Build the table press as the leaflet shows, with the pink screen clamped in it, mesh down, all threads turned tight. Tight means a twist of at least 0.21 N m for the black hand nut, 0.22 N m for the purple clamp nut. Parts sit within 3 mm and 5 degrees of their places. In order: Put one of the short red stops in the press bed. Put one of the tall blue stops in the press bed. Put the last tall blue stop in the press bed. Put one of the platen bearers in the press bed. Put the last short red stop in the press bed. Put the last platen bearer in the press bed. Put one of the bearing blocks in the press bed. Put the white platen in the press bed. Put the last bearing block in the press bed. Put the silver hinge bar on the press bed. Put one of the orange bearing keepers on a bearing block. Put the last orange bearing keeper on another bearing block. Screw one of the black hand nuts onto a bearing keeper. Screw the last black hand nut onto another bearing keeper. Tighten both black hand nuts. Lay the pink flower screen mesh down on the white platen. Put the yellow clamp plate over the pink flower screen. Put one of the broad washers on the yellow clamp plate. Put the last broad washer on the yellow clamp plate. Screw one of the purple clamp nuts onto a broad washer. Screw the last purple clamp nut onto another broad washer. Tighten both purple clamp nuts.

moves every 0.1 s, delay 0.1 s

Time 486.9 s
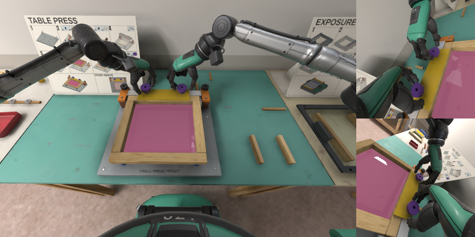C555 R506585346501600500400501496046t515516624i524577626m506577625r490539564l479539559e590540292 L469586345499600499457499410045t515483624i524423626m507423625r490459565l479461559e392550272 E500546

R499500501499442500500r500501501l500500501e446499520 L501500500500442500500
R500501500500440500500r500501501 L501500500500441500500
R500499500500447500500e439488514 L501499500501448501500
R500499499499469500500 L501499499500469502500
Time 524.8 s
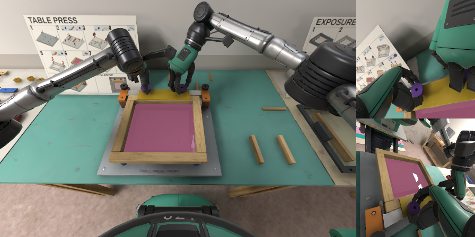C555 R506586346501600500415501448030t516526624i524571625m506571625r490540561l479540555e576539298 L469587346498600498506499400030t516475624i524430625m506430625r490460561l479460554e399554278 E500546

R500499500500555501500t500523492m500488496r500501497l500500498 L499500500500555500500t501479494i498512497m500511497l500500498
R500499500500554501500t500522493i499488497m500489496l500501498e544491481 L499500500500554499500t500481495i499511497m500509497r500499498l500499498
R500499501500552501500t500521494i499489498m500489497r500501498l500501498 L499500501500552499500t500484495i499510497m501508497r500499498
R499499501501549501500t500520494m500490497l500501498 L499500501500548499500t500485496i499509498l500499499
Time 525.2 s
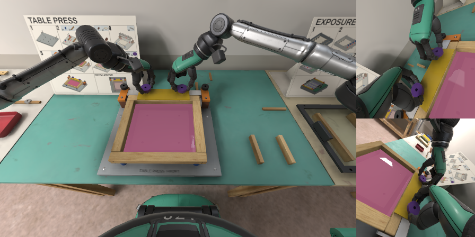C555 R506586346501600499403501523030t516526624i524571625m506571625r490541558l479541553e594536290 L469587346498600499434498425030t516476624i524430625m506430625r491460558l479460552e393552272 E500546

R499499501501546500500i498490498r499501499 L499500502500545499500r499499499l500499499
R499499501500544500500t499520494i498491498r499501499l500501499e505490497 L499500502499544500500t500481495i498511498m500509497
R499499501500544500500t500519494i498492498m500491497e498506501 L500500502499544500500t500479494i498512497m500510497r499499499
R499499501500547500500t500518495m500492498r500501499 L500500502499547500500r500498499l500499500
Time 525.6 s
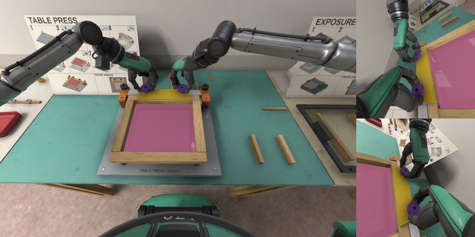C555 R506586346500600499436501577031t515525624i524571625m507571625r490542556l478542551e597533289 L469587346498600500402498480030t517476624i524430626m506430625r490459557l478459551e398552278 E500546

R499499501500551500500 L500500501499551500500t499479494
R499499501500554499500t502521494m499491497r500501499 L500500501500554500500e540490531
R499499502500556499500 L500500501500555500500
R500499502500546498500 L500499501499546501500
